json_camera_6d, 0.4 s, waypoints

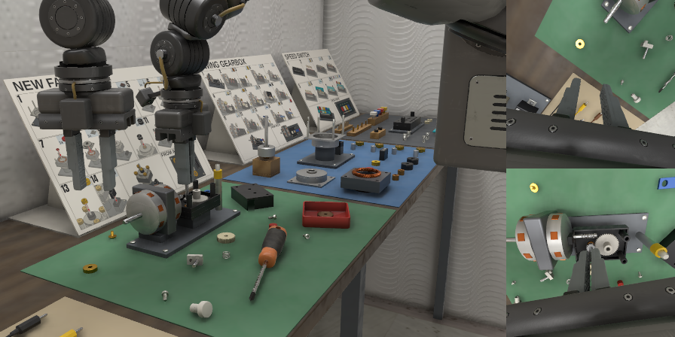R -116 13 885, 1 96 26, 33 -25 91, 5. L -212 16 684, 1 96 26, 100 1 -8, 30. Base. Camera 345, -1 -96 -26
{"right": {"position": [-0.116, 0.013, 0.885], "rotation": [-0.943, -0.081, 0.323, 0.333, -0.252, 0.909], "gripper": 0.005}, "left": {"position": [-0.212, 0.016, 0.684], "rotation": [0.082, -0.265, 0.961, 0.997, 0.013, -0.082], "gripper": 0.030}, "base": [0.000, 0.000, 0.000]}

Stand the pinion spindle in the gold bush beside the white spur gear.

{"right": {"position": [-0.116, 0.021, 0.886], "rotation": [-0.943, -0.079, 0.323, 0.332, -0.252, 0.909], "gripper": 0.000}, "left": {"position": [-0.213, 0.016, 0.685], "rotation": [0.082, -0.265, 0.961, 0.997, 0.013, -0.082], "gripper": 0.030}, "base": [0.000, 0.000, 0.000]}
